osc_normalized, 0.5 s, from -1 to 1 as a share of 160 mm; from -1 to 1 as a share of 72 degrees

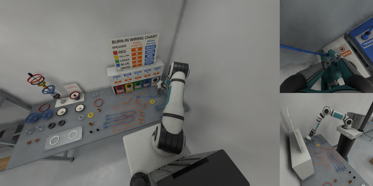R 690 -312 42, 69 -1 -72, 72 -1 69, 21, tips 0 35 66, -13 14 88, 12 5 147, -6 -4 140, 16 4 81. Base. Camera 11 161 918, 57 -20 -80, -33 -94 0

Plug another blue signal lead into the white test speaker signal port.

[-0.013, 0.000, 0.004, 0.000, 0.000, 0.000, 0.77, 0.000, 0.000, 0.000, 0.000, 0.000, 0.000, 0.000, 0.000, 0.000, 0.000, 0.000, 0.000, 0.000, 0.000, 0.000, 0.000, 0.000, 0.000]
